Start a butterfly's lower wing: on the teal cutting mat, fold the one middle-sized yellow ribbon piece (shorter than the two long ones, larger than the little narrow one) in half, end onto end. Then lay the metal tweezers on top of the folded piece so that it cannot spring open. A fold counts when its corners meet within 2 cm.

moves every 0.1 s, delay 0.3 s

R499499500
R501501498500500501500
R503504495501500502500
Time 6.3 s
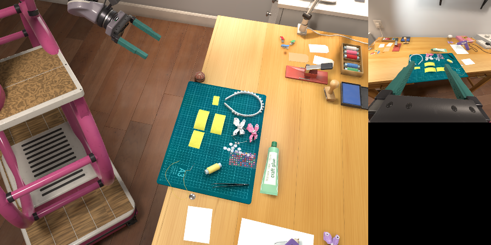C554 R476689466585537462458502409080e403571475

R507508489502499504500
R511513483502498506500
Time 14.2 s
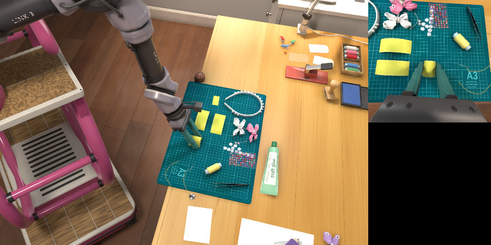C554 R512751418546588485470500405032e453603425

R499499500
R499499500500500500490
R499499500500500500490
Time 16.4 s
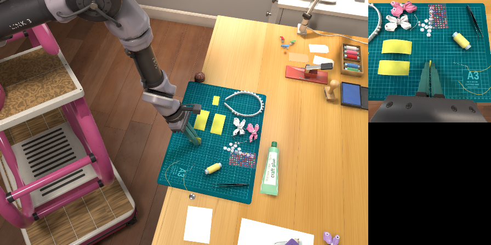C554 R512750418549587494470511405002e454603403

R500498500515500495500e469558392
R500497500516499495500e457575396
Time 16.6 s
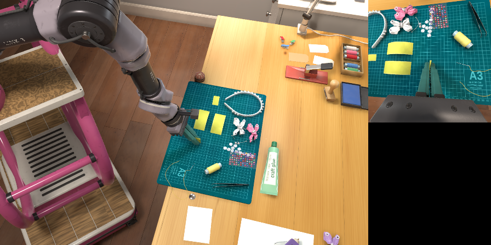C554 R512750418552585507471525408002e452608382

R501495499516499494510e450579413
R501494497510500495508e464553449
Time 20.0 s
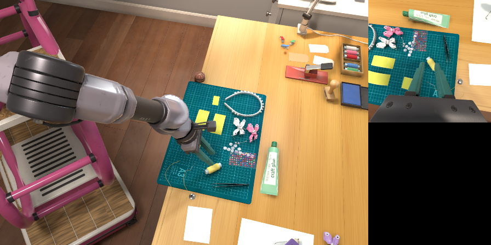C554 R526738391551586499487507401026e442610356

R515513486498494499500
R508512493498496499500
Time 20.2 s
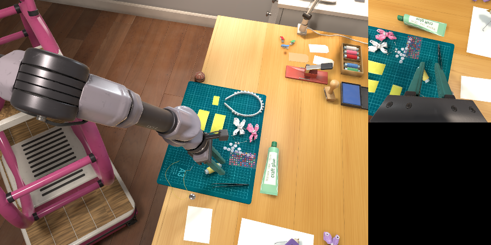C554 R534740384552586500495504400026e444612359

R503508497
R500504500499499500500
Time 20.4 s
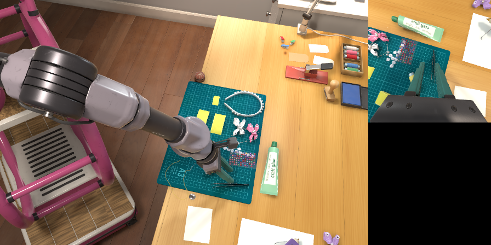C554 R538743380552585502500502400026e446615361

hold
hold
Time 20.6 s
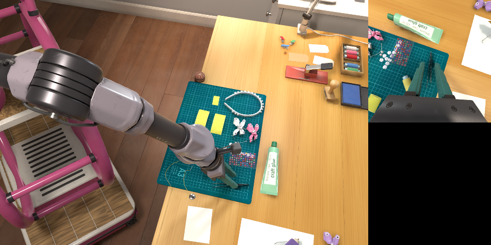C554 R540746379552585502503501400026e447617361

hold
R498505500
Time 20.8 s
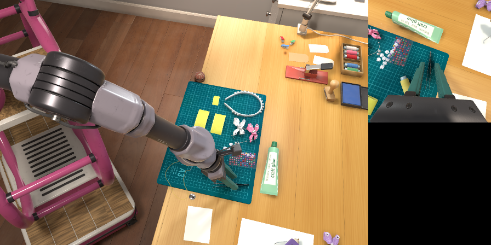C554 R540747379552585502504500400026e447617361

R498511500500501500500
R498509500
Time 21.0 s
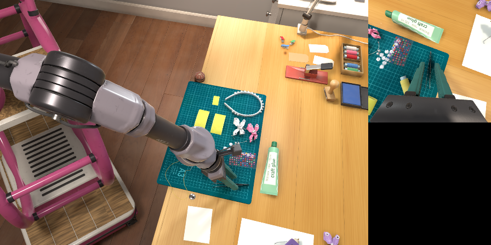C554 R540747379552585502504500400026e447617361

R499504501
R499501500
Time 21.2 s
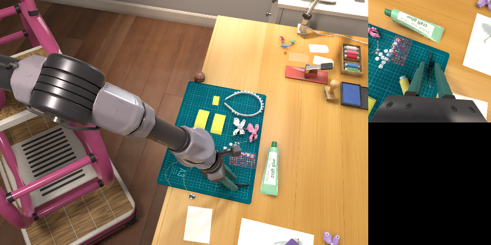C554 R540750379552585502503500400026e447620360

hold
hold
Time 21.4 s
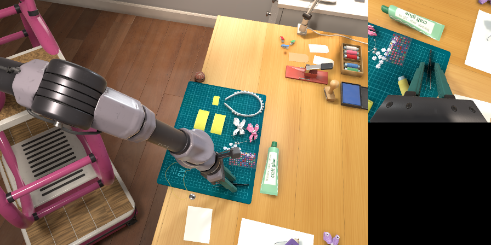C554 R539751379552585501503500400026e447621360

R499498500500500500474
hold
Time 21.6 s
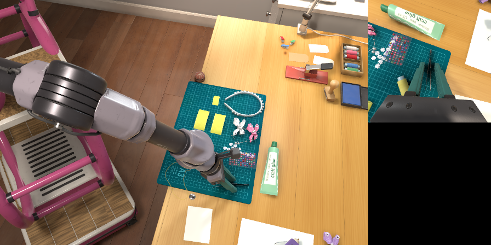C554 R539751379552585501503500400026e447622360

hold
hold
hold
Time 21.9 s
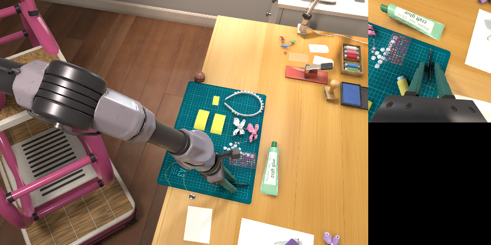C554 R539751378552585501503500400026e447621360

hold
hold
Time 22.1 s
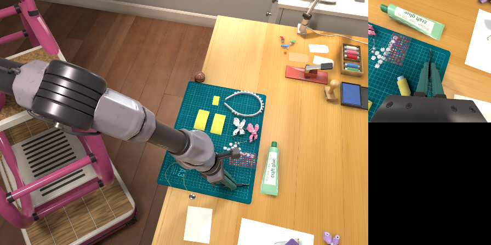C554 R539751378552585501503500400001e447621360

hold
R498491502
R496483504
R489477509500503500500
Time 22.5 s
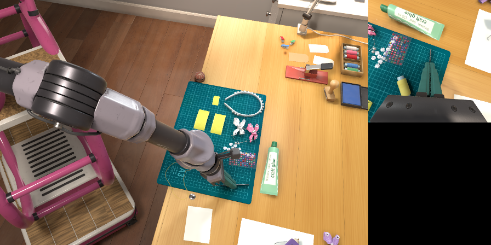C554 R539751378552585501503500400001e447621360

R480476515500506500500
R471479523500509500500e488484488
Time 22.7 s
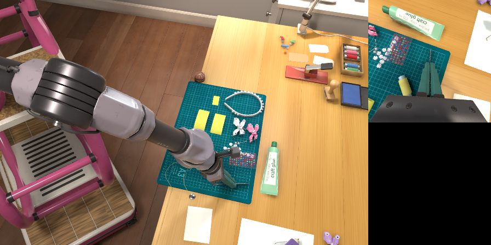C554 R539748379552585501503500400001e447618360

R465485528500510500500
R461493531500511500500
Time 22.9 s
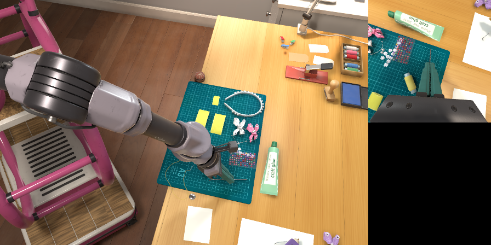C554 R535743382552585499498500400001e444614358

R461498531500511500500
R465502528500510500500
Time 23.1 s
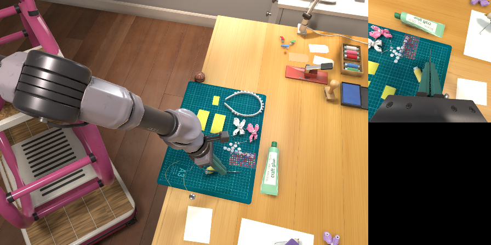C554 R527740388552585495490500400001e442611356

R471504523500508500500
R478504517500506500500e505505507
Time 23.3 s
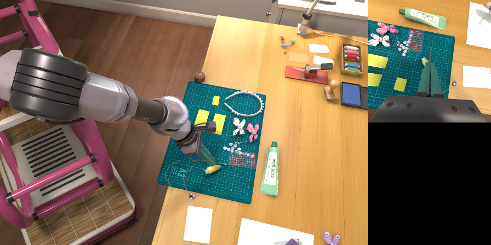C554 R518739395551585491482500402001e442610357

R485503512499504500500e504504505
R491502506
